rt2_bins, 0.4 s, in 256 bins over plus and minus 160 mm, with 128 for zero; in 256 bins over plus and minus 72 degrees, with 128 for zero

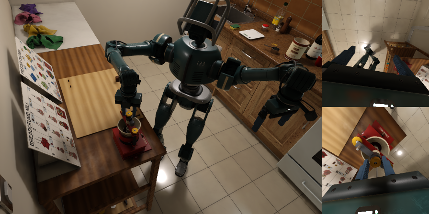R 528 -117 251, 0 1 -100, -33 94 1, 37. L 438 432 433, 0 1 -100, 72 -69 0, 110. Base. Camera 1095 266 989, -66 -27 -71, -47 88 10

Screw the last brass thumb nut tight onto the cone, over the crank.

0 128 128 128 128 128 127 251 128 128 128 128 128 128 0 128 128 128
